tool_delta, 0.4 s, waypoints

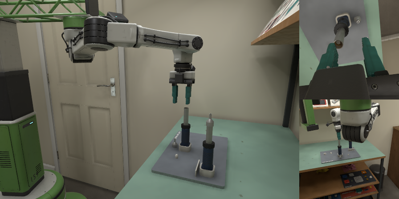R 131 188 792, -2 100 -6, -90 1 45, 44. Base. Camera 415, 0 22 97, 100 1 0

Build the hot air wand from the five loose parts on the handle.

R499545519510514439500 B500500500
